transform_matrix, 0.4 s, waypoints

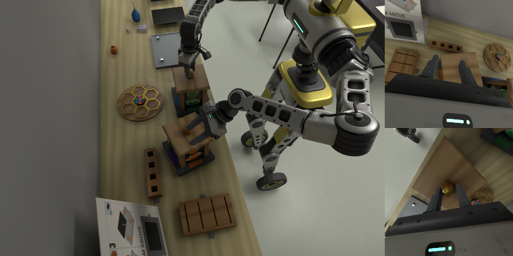R 486 -84 200, 0 0 -100, 60 80 0, 34. L 547 260 257, 71 0 -71, 0 -100 0, 50. Base. Camera 623 685 972, -10 -53 -84, -98 19 -1
right matrix: -0.799 0.601 0.003 0.486 0.601 0.799 0.004 -0.084 -0.001 0.005 -1.000 0.200; gripper: 0.034
left matrix: 0.707 -0.002 0.707 0.547 0.001 -1.000 -0.004 0.260 0.707 0.004 -0.707 0.257; gripper: 0.050
base: 0.000 0.000 0.000

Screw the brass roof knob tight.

right gripper: 0.026
